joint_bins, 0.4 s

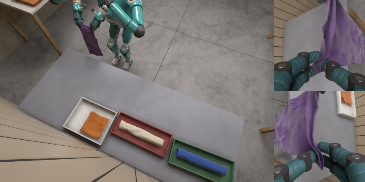R joints 98 56 -37 129 66 -92 79, 498 -45 286, 63 36 -68, 74 0 68, 0, tips 0 -9 147, 12 6 148, -12 6 148. L joints 90 55 -27 129 67 -97 72, 501 77 289, 63 -36 -69, -74 1 -67, 0, tips 0 7 147, 12 -5 148, -12 -5 148. Torso joints 411. Base. Camera 1178 762 1116, -38 -16 -91, -43 90 2

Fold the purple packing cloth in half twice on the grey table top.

117 127 122 125 112 139 122 0 128 128 128 128 128 128 128 128 128 116 128 122 125 111 141 120 0 128 128 128 128 128 128 128 128 128 128 128 128 128
